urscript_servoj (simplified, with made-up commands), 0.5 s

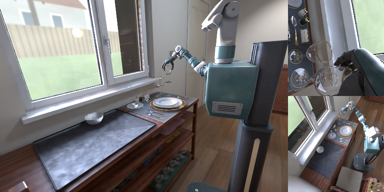R joints 69 74 -21 52 72 -84 -65, 495 -696 1060, 17 -38 -91, 91 42 0, 66, tips 15 7 125, 21 88 126, 4 88 126, -13 83 122, -28 85 109. Torso joints 603. Base. Camera 104 696 1245, 43 -85 -31, -90 -43 -7
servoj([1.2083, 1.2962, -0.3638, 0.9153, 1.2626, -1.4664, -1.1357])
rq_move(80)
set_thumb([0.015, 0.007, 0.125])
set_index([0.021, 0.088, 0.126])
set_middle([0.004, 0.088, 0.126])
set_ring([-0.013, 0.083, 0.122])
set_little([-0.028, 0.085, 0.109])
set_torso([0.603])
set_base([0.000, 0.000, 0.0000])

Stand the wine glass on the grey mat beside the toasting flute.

servoj([0.7171, 1.3475, -0.2447, 0.8864, 1.5585, -1.1842, -1.3005])
rq_move(118)
set_thumb([0.014, 0.020, 0.124])
set_index([0.021, 0.081, 0.126])
set_middle([0.004, 0.082, 0.125])
set_ring([-0.013, 0.082, 0.122])
set_base([0.000, 0.000, 0.0004])
